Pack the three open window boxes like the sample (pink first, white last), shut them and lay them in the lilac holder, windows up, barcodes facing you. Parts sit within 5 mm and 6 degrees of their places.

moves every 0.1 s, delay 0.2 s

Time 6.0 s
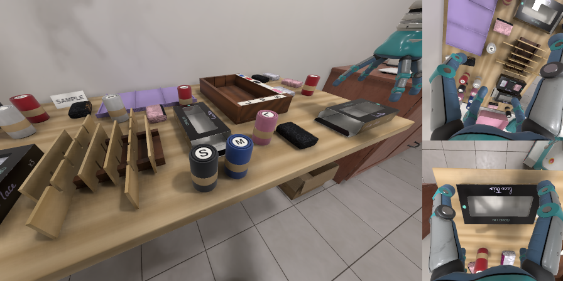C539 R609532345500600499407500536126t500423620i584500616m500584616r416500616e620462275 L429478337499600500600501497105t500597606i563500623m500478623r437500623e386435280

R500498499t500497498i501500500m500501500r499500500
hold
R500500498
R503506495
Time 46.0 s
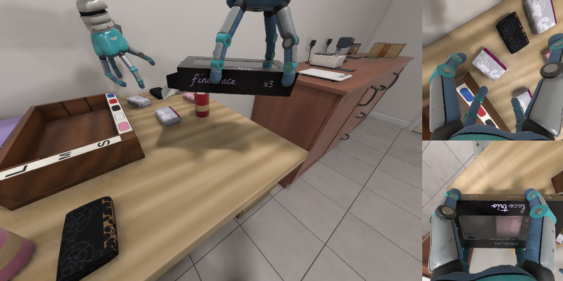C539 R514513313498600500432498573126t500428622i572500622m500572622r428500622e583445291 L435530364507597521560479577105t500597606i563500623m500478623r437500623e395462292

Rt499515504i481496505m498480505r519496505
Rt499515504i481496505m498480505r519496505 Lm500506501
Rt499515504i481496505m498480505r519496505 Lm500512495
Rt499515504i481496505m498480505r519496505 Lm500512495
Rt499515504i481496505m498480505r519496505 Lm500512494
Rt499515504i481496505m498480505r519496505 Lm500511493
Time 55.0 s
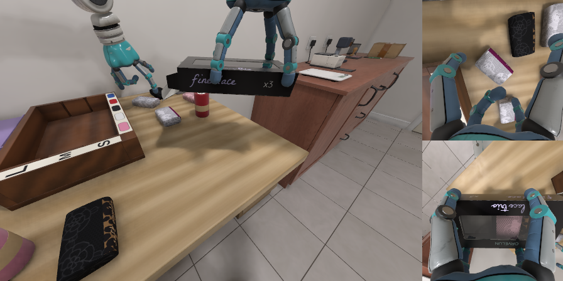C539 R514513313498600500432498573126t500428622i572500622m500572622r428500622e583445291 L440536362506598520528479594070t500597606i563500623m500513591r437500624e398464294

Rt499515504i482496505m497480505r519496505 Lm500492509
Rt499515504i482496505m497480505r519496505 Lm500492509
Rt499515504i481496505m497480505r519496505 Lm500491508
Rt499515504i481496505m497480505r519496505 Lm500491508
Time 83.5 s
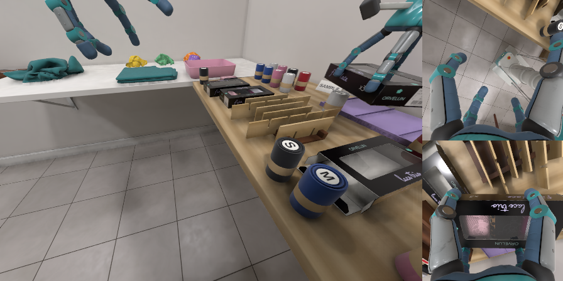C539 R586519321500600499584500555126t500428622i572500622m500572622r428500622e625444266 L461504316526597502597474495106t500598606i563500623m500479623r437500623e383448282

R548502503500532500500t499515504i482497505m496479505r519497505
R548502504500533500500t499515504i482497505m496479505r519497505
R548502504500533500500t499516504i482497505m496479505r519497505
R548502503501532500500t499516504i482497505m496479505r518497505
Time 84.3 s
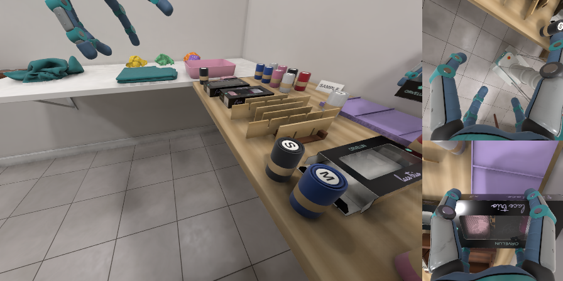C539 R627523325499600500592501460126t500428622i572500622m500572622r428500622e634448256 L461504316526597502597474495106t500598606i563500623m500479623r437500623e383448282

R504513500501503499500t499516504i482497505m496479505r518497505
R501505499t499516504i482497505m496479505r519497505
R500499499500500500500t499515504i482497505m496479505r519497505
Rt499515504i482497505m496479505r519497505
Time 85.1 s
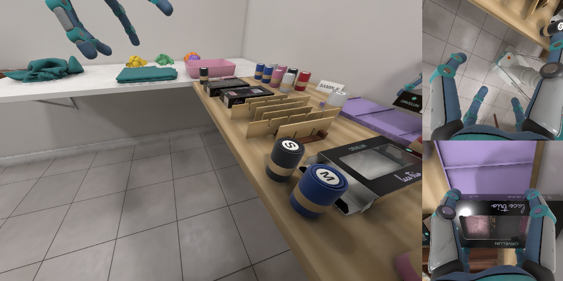C539 R633530326499600499585500447126t500428622i572500622m500572622r428500622e633452258 L461504316526597502597474495106t500598606i563500623m500479623r437500623e383448282

R479502519500496500500t499515504i482497505m496479505r519497505
R484508514500497500500t499516504i482497505m496479505r519497505
R492516507t499516504i482497505m496479505r518497505
R497520502500499500500t499516504i482497505m496479505r519497505
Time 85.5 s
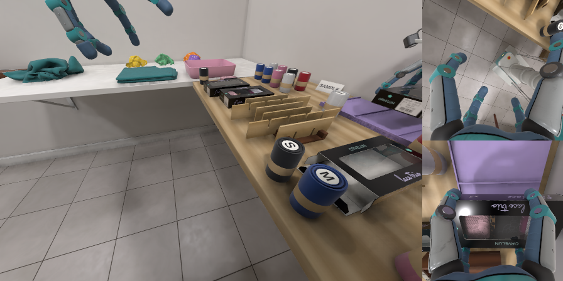C539 R625532333499600499587500451126t500428622i572500622m500572622r428500622e629453264 L461504316526597502597474495106t500598606i563500623m500479623r437500623e383448282

R500520500t499515504i482497505m496479505r519497505
R500517500t499515504i482498505m496479505r519497505
R500513499t499516504i482498505m496479505r519498505
R500508498t499516504i482498505m496479505r518498505
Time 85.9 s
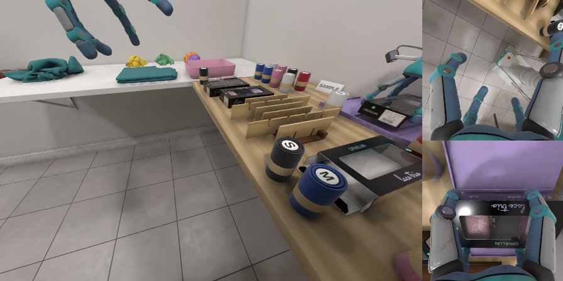C539 R624541335499600499588500452126t500428622i572500622m500572622r428500622e627458268 L461504316526597502597474495106t500598606i563500623m500479623r437500623e383448282

Rt499516504i482498505m496479505r519498505
Rt499516504i482498505m496479505r519498505
Rt499516504i482498505m496479505r519498505
R500499499t499514504i484498505m497481505r517498505
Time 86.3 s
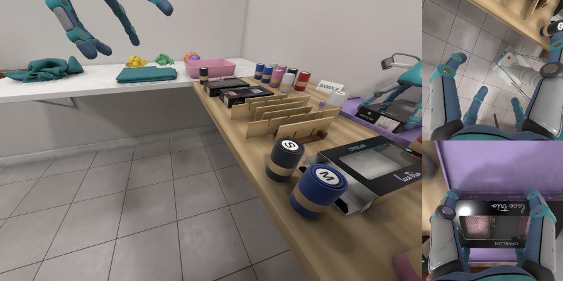C539 R624544335499600500588501452126t500428622i572500622m500572622r428500622e627461269 L461504316526597502597474495106t500598606i563500623m500479623r437500623e383448282

Rt499506502i493499503m498492503r507499503
Rt500499500i500500501m500501500r499500500
R500499499500500500500t500498500i501500500m500502500r499500500
Rt500498500i502500500m500502500r498500500
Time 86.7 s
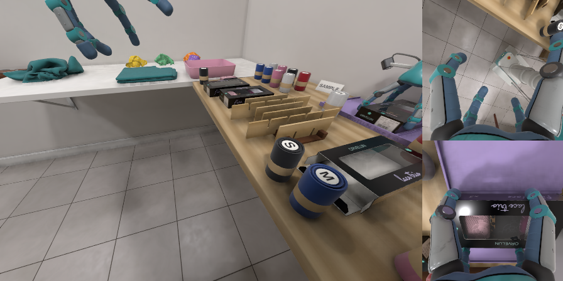C539 R624544335499600500588501452126t500427622i574500622m500573622r427500622e627461268 L461504316526597502597474495106t500598606i563500623m500479623r437500623e383448282

Rt500498499i502500499m500502499r498500499
Rt500493496i507500496m500507496r493500496
Rt500491493i508500494m500509494r491500494
Rt500492494i508500494
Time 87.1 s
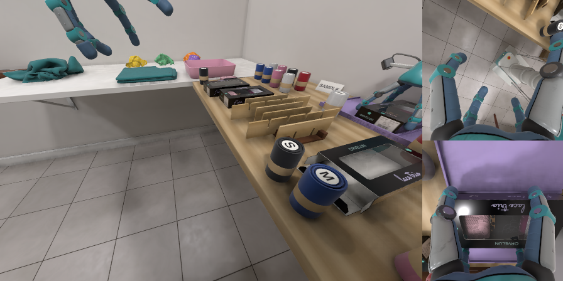C539 R624544335499600499588501452126t500423621i578500621m500577621r423500621e627461268 L461504316526597502597474495106t500598606i563500623m500479623r437500623e383448282

Rt500498498i503500498m500503498r497500498
Rt500501501m500499500
Ri498500501r502500501
hold
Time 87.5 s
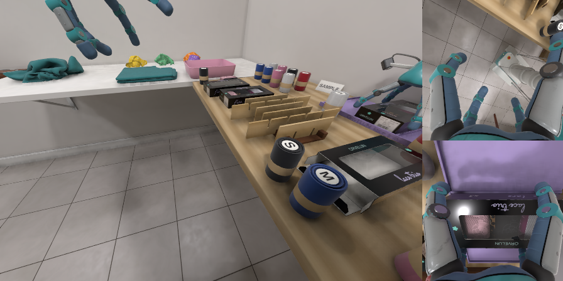C539 R624544335499600499588501452126t500415615i585500615m500585616r415500616e627461268 L461504316526597502597474495106t500598606i563500623m500479623r437500623e383448282

hold
Rt500505504i495500504m500496503r506500504
Rt500511507i490500507m500490507r511500507
Rt500512506i489500506r511500506
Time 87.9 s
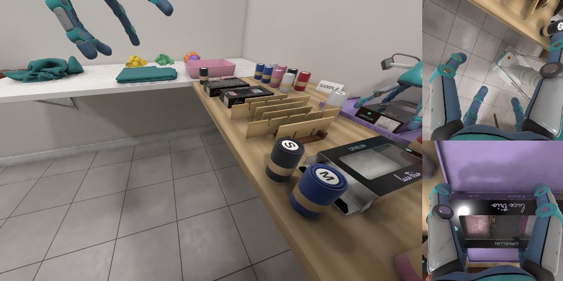C539 R624544335499600499588501452126t500417617i583500617m500583617r417500617e627461268 L461504316526597502597474495106t500598606i563500623m500479623r437500623e383448282

Rt500511503i486500504m500488504r512500504
Rt500499499i495500502m500496501r503500501
Rt500501500i492500503m500491503r508500503
Rt500506503i487500505m500487505r514500505
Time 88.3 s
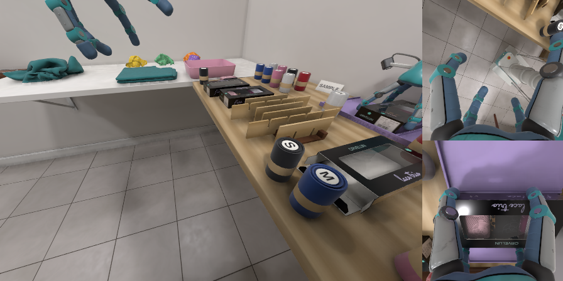C539 R624544335499600499588501452126t500426622i574500621m500576621r425500621e627461268 L461504316526597502596474495106t500598606i563500623m500479623r437500623e383448282

Rt500509503i484500505m500486505r516500505
Ri485500505r514500505
hold
hold
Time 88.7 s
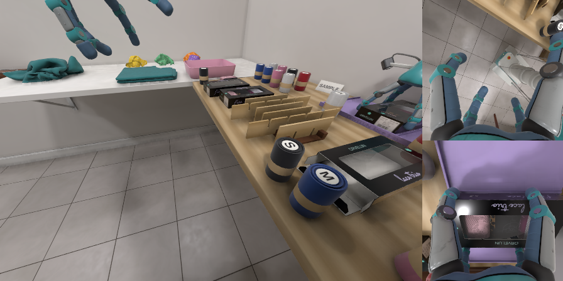C539 R624544335499600499588501452126t500426622i574500622m500574622r427500622e627461269 L461504316526597502597474495106t500598606i563500623m500479623r437500623e383448282

R500499498
R500499497
R500499497
hold
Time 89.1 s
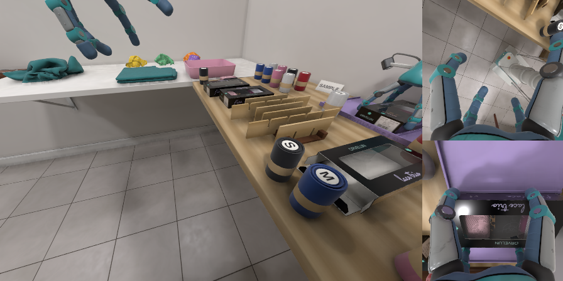C539 R624544334499600499588501452126t500426622i573500622m500574622r427500622e627461268 L461504316526597502597474495106t500598606i563500623m500479623r437500623e383448282

hold
Rt500505502i490500503m500491503r509500503
Rt500502500i497500501m500497501r503500501
Rt500499500i501500500m500501500r499500500
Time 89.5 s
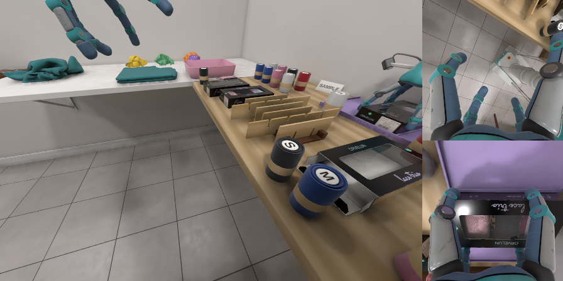C539 R624544334499600499588501452126t500426622i573500622m500574622r427500622e627461268 L461504316526597502597474495106t500598606i563500623m500479623r437500623e383448282

Rt500498500i502500500m500502500r498500500
Rt500497499i502500499m500503499r497500499
Rt500497498i503500498m500503498r497500498
Rt500491494i508500494m500508494r492500494
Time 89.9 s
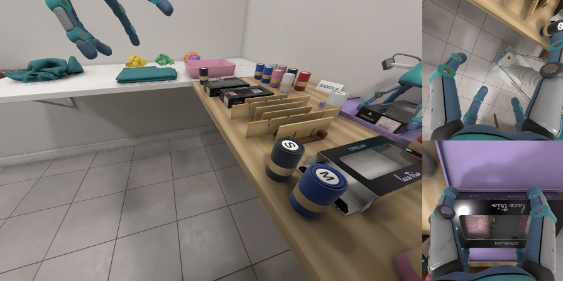C539 R624544334499600499588501452126t500423621i577500621m500577621r423500621e627461268 L461504316526597502597474495106t500598606i563500623m500479623r437500623e383448282

R500498499i509500494m500508494r491500494
Rt500495497i506500496m500505497r495500497
Rt500500501i501500500m500501500
Rt500502501m500499501r501500501
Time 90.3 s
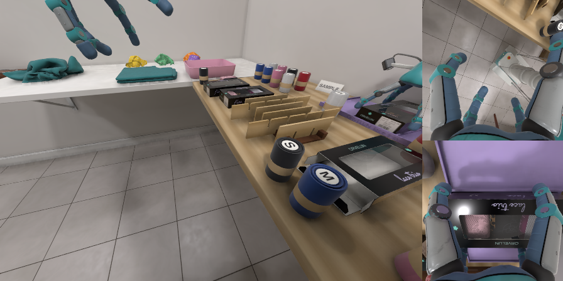C539 R624544334499600499588501452126t500415616i584500616m500584616r416500616e627461268 L461504316526597502597474495106t500598606i563500623m500479623r437500623e383448282

Rt500502501
hold
Rr501500500
Ri499500500
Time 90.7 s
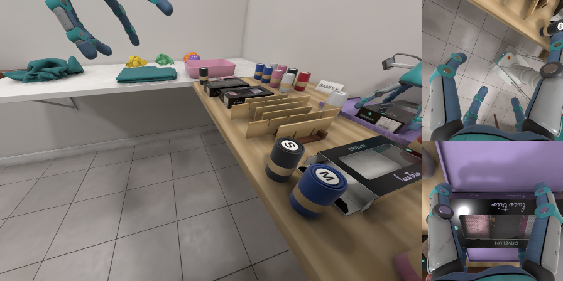C539 R624544334499600499588501452126t500417617i584500617m500584616r416500617e627461268 L461504316526597502597474495106t500598606i563500623m500479623r437500623e383448282

R500497499
R500486499
R500473499e501484496
R499461497
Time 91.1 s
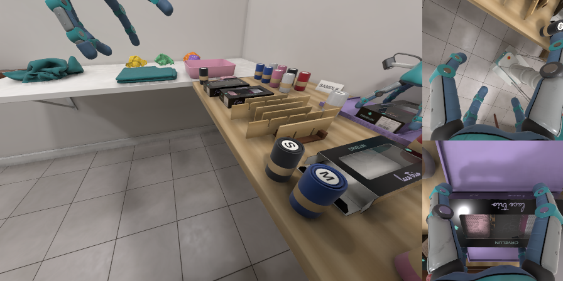C539 R624543334499600499588501452126t500417617i583500617m500584617r417500617e627460268 L461504316526597502597474495106t500598606i563500623m500479623r437500623e383448282

R498454493
R498449488500497500500
R496452483500491500500
R490468483500481500500
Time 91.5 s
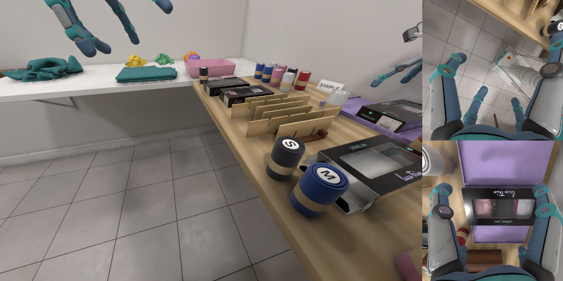C539 R624526332499600500588501453126t500417617i583500617m500584617r417500617e629452264 L461503316526597502597474496106t500598606i563500623m500479623r437500623e383448282

R485487484500471500500e505491489
R483498486499466500500e504496492
R483502487499466500500e503498494
R483504487500466500500
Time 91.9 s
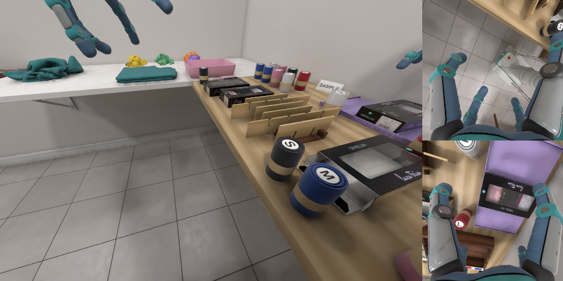C539 R619515325499600500599501484126t500417617i583500617m500584617r417500617e633445256 L461503316526597502597474495106t500598606i563500623m500479623r437500623e383448282

R484503487500466500500
R484503487500467500500
R483504487500467500500
R483503487500466500500
